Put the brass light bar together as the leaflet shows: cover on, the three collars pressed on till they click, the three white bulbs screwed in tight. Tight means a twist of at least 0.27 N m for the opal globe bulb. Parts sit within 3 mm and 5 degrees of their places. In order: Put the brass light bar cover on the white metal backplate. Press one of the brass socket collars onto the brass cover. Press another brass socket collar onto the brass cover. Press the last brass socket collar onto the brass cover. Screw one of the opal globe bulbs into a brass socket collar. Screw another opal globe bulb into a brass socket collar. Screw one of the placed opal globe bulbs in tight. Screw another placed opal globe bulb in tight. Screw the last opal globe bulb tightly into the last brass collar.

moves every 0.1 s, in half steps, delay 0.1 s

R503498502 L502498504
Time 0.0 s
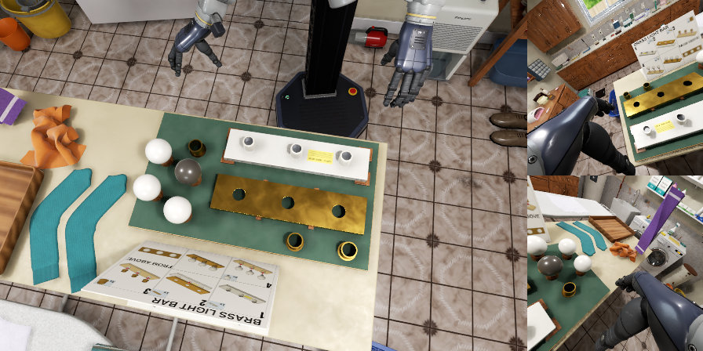C570 R444698402504599483402501482096t515488623i521606624m504606625r487607622l472604602e431675479 L564675371484599496503505600096t515512623i521394624m504394625r487393622l472396602e544676448

B503497497
B511490491
R497500501 B522481483
B531472475
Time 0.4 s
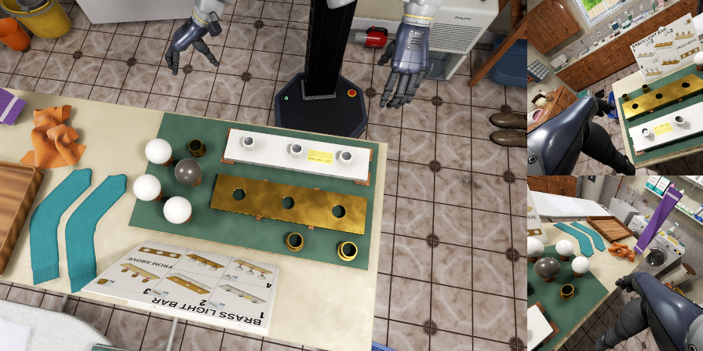C570 R440697402503598483401500484096t515488623i521606624m504606625r487607622l472604602e430675478 L560674369483598496504505600096t515512623i521394624m504394625r487393622l472396602e541676446

B538465469
L493504493 B542461466
B542460466
B539463468
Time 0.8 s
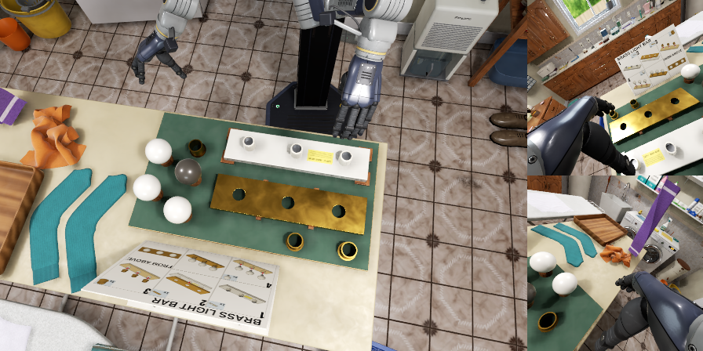C570 R415699394502599483400501493096t515488623i521606624m504606625r487607622l472604602e415675473 L531675349484599498514504599096t515512623i521394624m504394625r487393622l472396602e523676431

B534468472
B527476477
B517485485
B507494494
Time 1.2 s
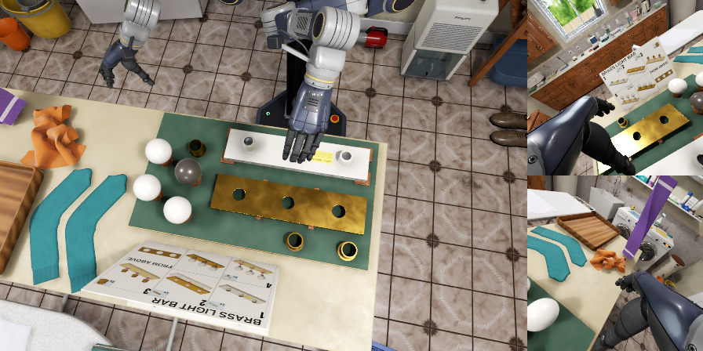C570 R395699391501599483400501501096t515488623i521606624m504606625r487607622l472604602e400675470 L507675338484599499522504597096t515512623i521394624m504394625r487393622l472396602e504676418

hold
hold
hold
hold
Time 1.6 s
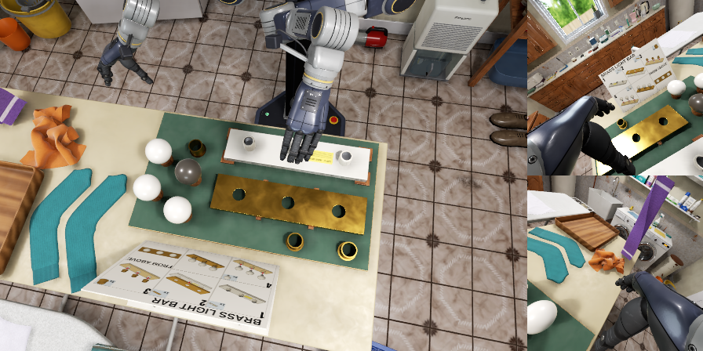C570 R396698392500598483400501502096t515488623i521606624m504606625r487607622l472604602e398675469 L507675338483599499522505597096t515512623i521394624m504394625r487393622l472396602e502676416

hold
hold
hold
hold
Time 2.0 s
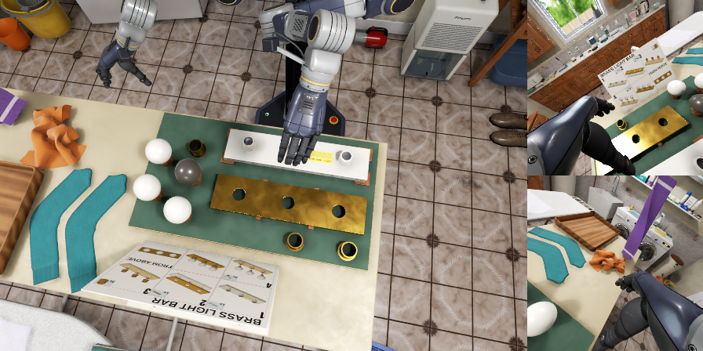C570 R394699391501599483400501502096t515488623i521606624m504606625r487607622l472604602e398675469 L506675337483599499523504597096t515512623i521394624m504394625r487393622l472396602e502676416

Lt500501500i500498500
Lt500507497i500492496m500495498r500498499
R500500500 L500500500t498514492i500486492m500487492r500491495l500495497
Lt500520488i500480487m500484489r500488492l499491494
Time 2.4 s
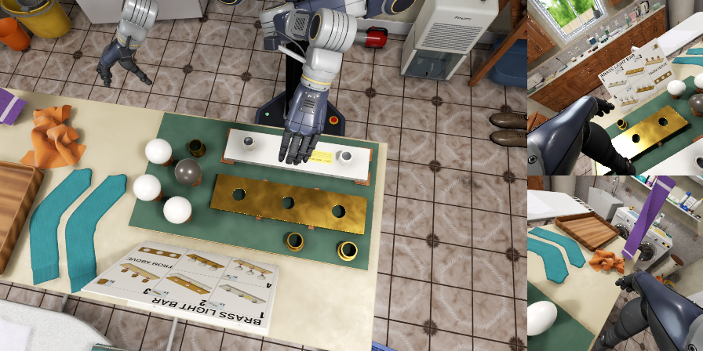C570 R395698392501599483400501502096t515488623i521606624m504606625r487607622l472604602e398675469 L506675337483599499523505597096t515515622i521392623m504391624r487392621l472396602e502676416

Lt501518487i500481485m500485488r500480486l498484486
Lt500511490i500488489l498484484
Lt500505494i500494493m500491493
Lr500496496
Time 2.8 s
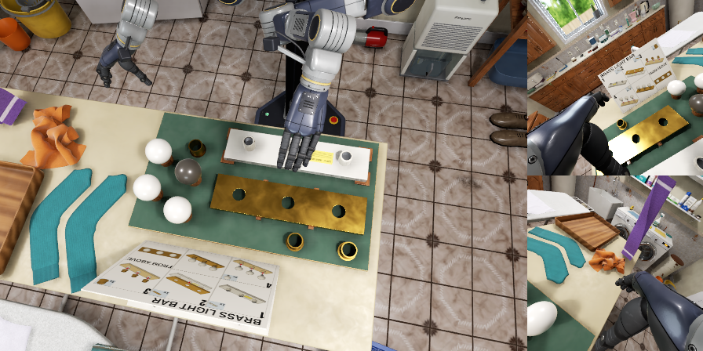C570 R395698392501599483400501502096t515488623i521606624m504606625r487607622l472604602e398675469 L506675337483599499523505597096t515536608i521372609m504374611r487372607l471381590e502676416

Ll499495495
Rt500499500i500502500 Ll499497496
Rt500493497i500508496m500504498r500502499 Lr500499499l499497497
R503498502t500485492i500515492m500513493r500509495l500505497
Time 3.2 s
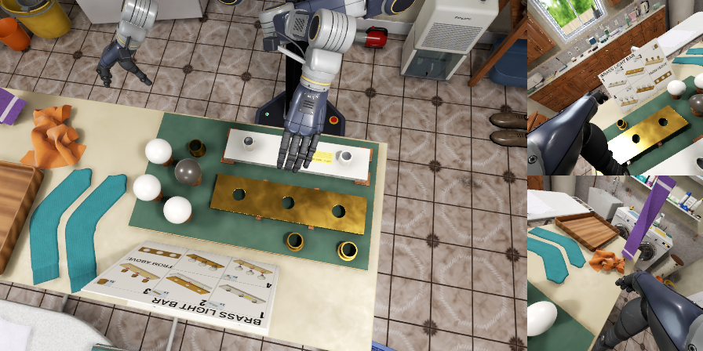C570 R394698391501599483400501502096t515488623i521606624m504606625r487607622l472604602e398675469 L506675337483599499523505597096t515536606i521371607m504369608r487370605l470376584e502676416

Rt501479487i500521486m500520487r500517489l499512491
Rt500482486i500519485m500519486r500518487l499515488
Ri500512489l498515486
Ri500505494m500506494r500509492
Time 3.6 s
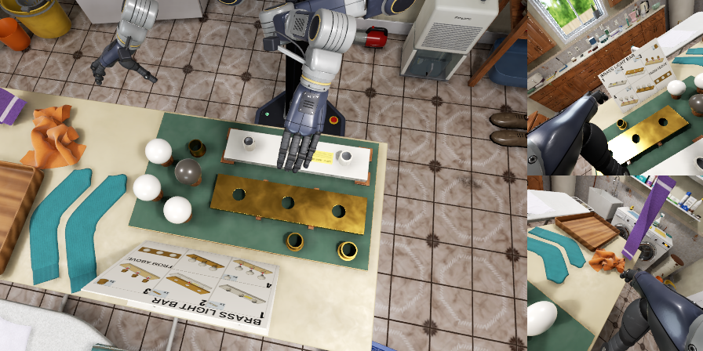C570 R395698392501599483400501502096t516466610i521626611m504627612r487624610l471617593e398675469 L506675337483599499523505597096t515536606i521370607m504369608r487369604l470376585e502676416

Rl499506493
Rl499503496
R507500497e499492494 L510502488489500502500
R518502487501500498500e494476487 L522504462471498505500
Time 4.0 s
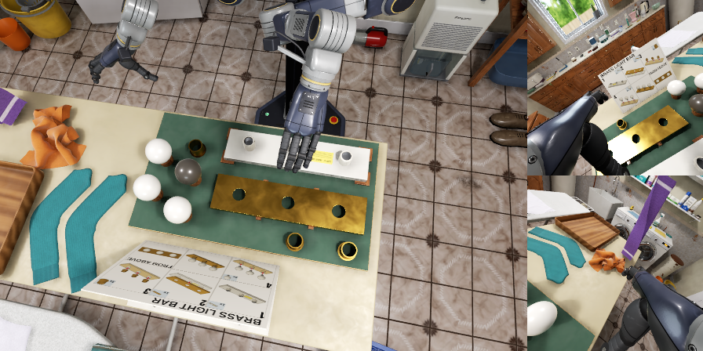C570 R395698391501599483400501502096t515464607i521629607m504631608r487631604l470624585e398675469 L506675337483599498523506597096t515536606i521370607m504369608r487369604l470376585e502676416

R530504476500502496500 L534510439456498510500
R539506465502502494500e489448465 L547518426446498518500
R543510459502502494500e492424464 L554522430445502522500
R545508460500502493500e498432456 L558520447452510524500
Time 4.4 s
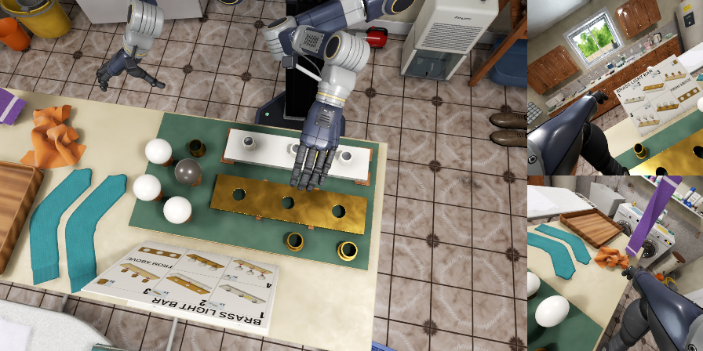C570 R401700385504599484400504503096t515464607i521629607m504631608r487631604l470624585e396668463 L513678321474590465520540589096t515536606i521370607m504369608r487369604l470376585e504687415

R546508461501502491500e500442452 L556518465459518526500
R542508460500502493500e504448446 L555514478465526525500
R543510459500502493500e502474442 L554512490472536525500
R545510460502502494500e500496436 L557508501476546527500
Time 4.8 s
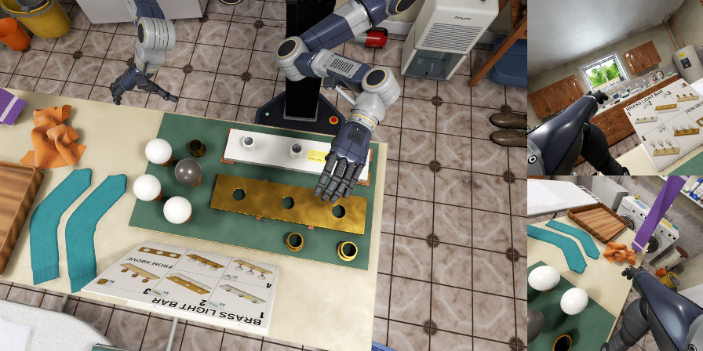C570 R411703376509598484401510505096t515464607i521629607m504631608r487631604l470624585e396654453 L525681313452570447523568570096t515536606i521370607m504369608r487369604l470376585e512699408

R544508461502502494500e502504437 L557506511484554525500
R542508460500502493500e506506439 L559504523495560523500e582494398
R544510461500502493500 L554502535510556518500e587504416
R544510461501502491500 L547500537523546508500e590524441
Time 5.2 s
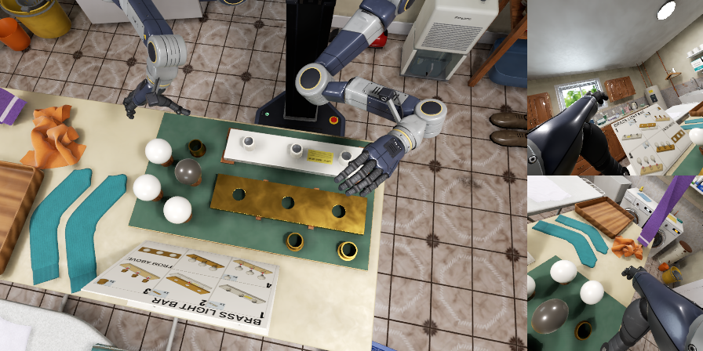C570 R420705366514598485401515507096t515464607i521629607m504631608r487631604l470624585e397654439 L536683317423555467534578552096t515536606i521370607m504369608r487369604l470376585e526700388

R543510463501502491500 L532500535536532499500e596552469
R543510463502502494500 L521504530548516492500e595564489
R543510463502502494500 L514508523555502488500e585552497
R542508460500502493500 L511508516560492484500e576536496
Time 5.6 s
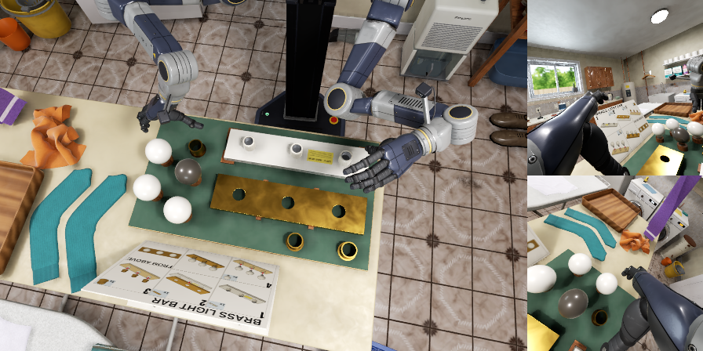C570 R430708357520597486403521509096t515464607i521629607m504631608r487631604l470624585e400656426 L543684325421561500547559566096t515536606i521370607m504369608r487369604l470376585e546710380

R542508460500502493500e522496450 L506510509561482482500e571526496
R544510461500502493500e524490451 L502512504562474481500e570518495
R544510461499502494500e526492452 L500514500562468478500e571508493
R541508462500502493500e527500453 L500516496560464477500e577498490
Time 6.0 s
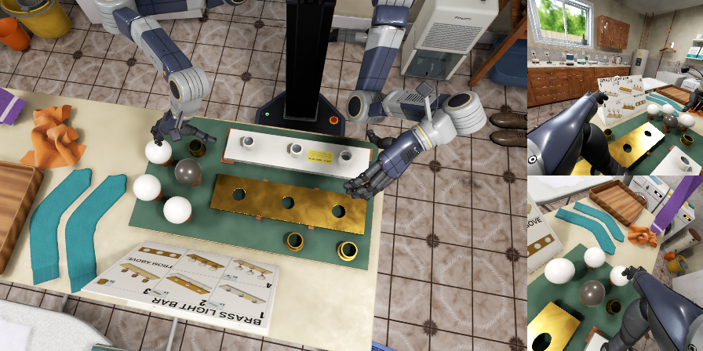C570 R439710348525596486404526511096t515464607i521629607m504631608r487631604l470624585e404655415 L544687327429568520540515591096t515536606i521370607m504369608r487369604l470376585e563716379

R541508462500502493500 L498518492557462477500e581488488
R542510460500502493500 L498518489555460478500e583476485
R542512460500502493500 L497522486555456478500e583464482
R543512463500502493500 L495526485554454475500e578452479
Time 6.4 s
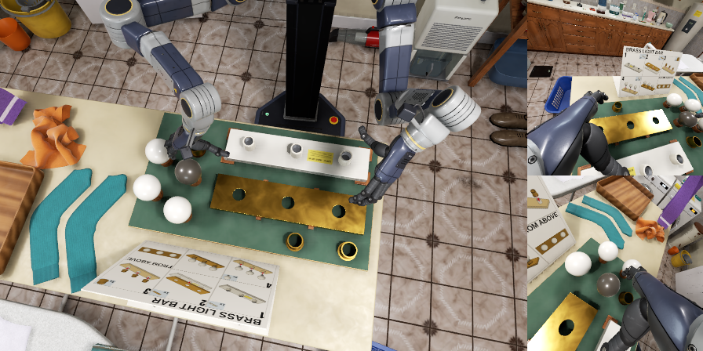C570 R448712339530594486406532512096t515464607i521629607m504631608r487631604l470624585e410656405 L543691324434569530509468594096t515536606i521370607m504369608r487369604l470376585e580714376

R541510462500504493500 L497530482552450474500e567440477
R541510462500504493500 L497534479551446473500e554430475
R542512460500502493500 L499540476549440472500e538426474
R542514460500502493500 L503548473547434468500e517428473
